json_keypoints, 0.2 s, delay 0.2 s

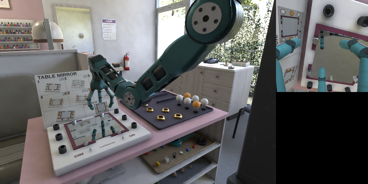R 612 136 107, 0 0 -100, -97 24 0, 92, tips 0 -59 152, 44 26 152, -45 26 153. Base. Camera -177 359 427, 82 -48 -30, -51 -86 -2
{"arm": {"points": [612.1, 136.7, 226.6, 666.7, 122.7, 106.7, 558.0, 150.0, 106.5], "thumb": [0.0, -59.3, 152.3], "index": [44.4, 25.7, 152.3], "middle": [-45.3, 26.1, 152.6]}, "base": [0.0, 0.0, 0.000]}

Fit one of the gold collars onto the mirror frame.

{"arm": {"points": [604.0, 53.0, 216.8, 650.5, 35.6, 97.0, 557.9, 68.5, 96.7], "thumb": [0.0, -50.4, 152.3], "index": [40.4, 22.6, 152.3], "middle": [-39.3, 23.0, 152.6]}}
